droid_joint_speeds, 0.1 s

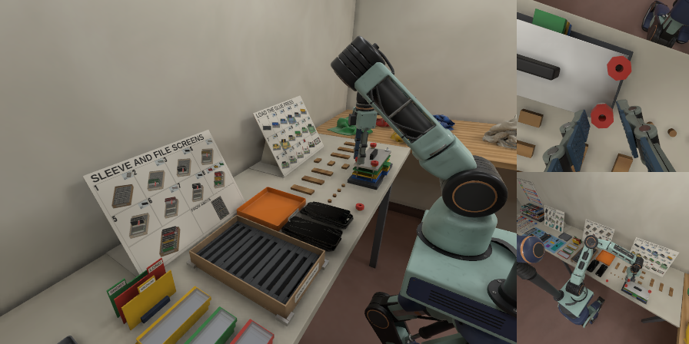R joints -9 46 -79 104 48 72 63, 362 -327 935, 0 0 -100, -55 83 0, 38. Torso joints 280. Base. Camera 81 680 1360, 55 -71 -44, -80 -59 -5

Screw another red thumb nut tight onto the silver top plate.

[0.13, -0.32, 0.37, 0.00, -0.34, -0.25, -1.85, 0.72, 0.002, 0.000, 0.000, 0.00]
